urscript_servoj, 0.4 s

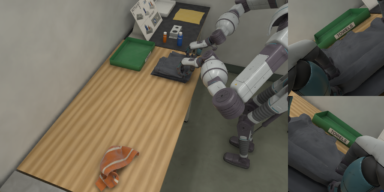R joints 76 40 -96 122 5 -73 86, 585 -3 63, 21 5 -98, 95 21 22, 2, tips 24 47 152, 24 71 154, 6 68 154. L joints 50 58 -68 129 2 -69 78, 560 186 62, 20 -1 -98, -98 0 -20, 4, tips 20 -47 152, 32 -71 155, 5 -70 154. Torso joints 515. Base. Camera 167 1481 1136, 34 -63 -70, -88 -48 0
servoj([1.3280, 0.6946, -1.6672, 2.1343, 0.0893, -1.2658, 1.4971]) # right
rq_move(251) # right
set_thumb([0.024, 0.047, 0.152]) # right
set_index([0.024, 0.071, 0.154]) # right
set_middle([0.006, 0.068, 0.154]) # right
servoj([0.8730, 1.0190, -1.1871, 2.2572, 0.0414, -1.2027, 1.3661]) # left
rq_move(247) # left
set_thumb([0.020, -0.047, 0.152]) # left
set_index([0.032, -0.071, 0.155]) # left
set_middle([0.005, -0.070, 0.154]) # left
set_torso([0.515])
set_base([0.000, 0.000, 0.0000])

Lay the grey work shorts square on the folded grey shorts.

servoj([1.3220, 0.6963, -1.6686, 2.1377, 0.0846, -1.2683, 1.4984]) # right
rq_move(255) # right
set_thumb([0.026, 0.078, 0.138]) # right
set_index([0.029, 0.047, 0.144]) # right
set_middle([0.006, 0.059, 0.149]) # right
servoj([0.8634, 1.0207, -1.1895, 2.2620, 0.0209, -1.2046, 1.3723]) # left
rq_move(255) # left
set_thumb([0.025, -0.077, 0.138]) # left
set_index([0.029, -0.048, 0.144]) # left
set_middle([0.006, -0.060, 0.149]) # left
set_base([0.000, 0.000, 0.0001])
